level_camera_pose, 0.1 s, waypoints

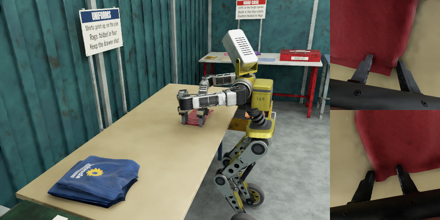R 215 787 1671, -2 100 4, 39 -3 92, 45. L 104 787 1724, 4 100 2, -40 3 -92, 49. Base. Camera 1620, -2 37 93, 100 5 0
R554697668498600504539497592045 L526697681504600502460503408049 B500500500

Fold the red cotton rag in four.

R554698670499600506540495591037 L527698682505600502460504408041
